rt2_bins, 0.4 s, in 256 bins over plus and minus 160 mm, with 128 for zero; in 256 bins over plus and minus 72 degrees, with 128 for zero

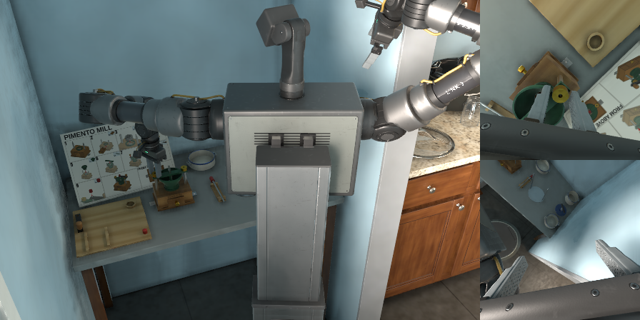R 217 -226 714, 52 20 -83, 85 -22 48, 110. L 402 505 149, 0 0 -100, 60 80 0, 31. Base. Camera -1101 55 1201, 83 6 -55, 6 -100 -3

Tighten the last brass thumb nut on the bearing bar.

0 128 128 128 128 128 128 0 128 128 128 128 128 208 182 128 128 128
